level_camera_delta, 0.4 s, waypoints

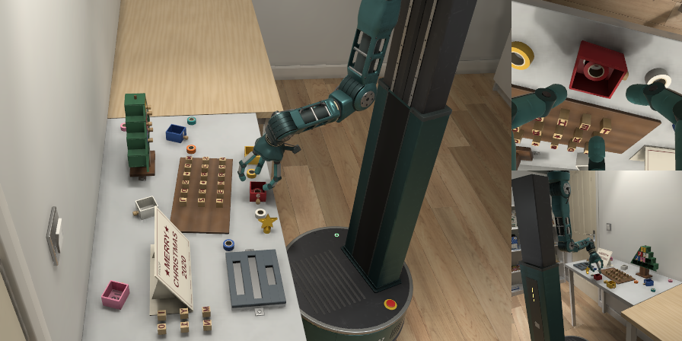R 47 1149 1328, -32 94 -10, -15 -15 -98, 67, tips 0 -42 152, 36 21 152, -36 21 152. Base. Camera 1228, 3 64 76, 100 -4 0

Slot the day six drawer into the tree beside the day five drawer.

R497503504498531500502t500499500i501500500m499500500 B500500500
